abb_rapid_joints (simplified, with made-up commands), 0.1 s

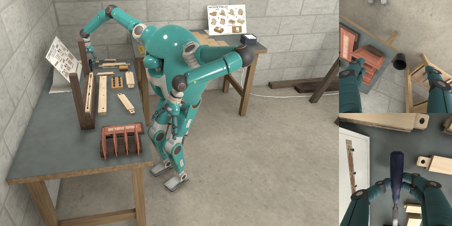R joints 60 111 -104 70 139 -50 151, 214 -748 827, -2 0 -100, -95 33 2, 20, tips 0 -17 144, 12 21 146, -12 19 146. L joints 79 114 -74 125 101 -55 -61, 391 400 949, 25 -14 -96, 3 99 -13, 126, tips 0 75 145, 12 -74 147, -12 -74 147. Torso joints 454. Base. Camera 1011 1147 1703, -54 -62 -57, -76 65 1
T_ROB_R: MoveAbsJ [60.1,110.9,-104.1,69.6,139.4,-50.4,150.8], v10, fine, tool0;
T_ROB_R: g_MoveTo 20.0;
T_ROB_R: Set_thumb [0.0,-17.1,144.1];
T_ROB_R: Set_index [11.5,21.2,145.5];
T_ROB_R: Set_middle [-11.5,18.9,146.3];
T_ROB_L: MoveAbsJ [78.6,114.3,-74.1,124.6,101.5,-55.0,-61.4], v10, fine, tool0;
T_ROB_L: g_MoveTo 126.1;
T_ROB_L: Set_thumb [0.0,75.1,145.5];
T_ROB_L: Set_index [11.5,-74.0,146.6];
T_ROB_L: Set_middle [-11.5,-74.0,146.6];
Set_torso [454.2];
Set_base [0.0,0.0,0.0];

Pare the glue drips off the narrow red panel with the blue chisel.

T_ROB_R: MoveAbsJ [61.0,115.4,-101.3,80.9,130.9,-48.2,147.5], v500, fine, tool0;
T_ROB_R: g_MoveTo 5.1;
T_ROB_R: Set_thumb [0.0,7.3,131.8];
T_ROB_R: Set_index [11.5,2.2,138.6];
T_ROB_R: Set_middle [-11.5,-4.1,137.3];
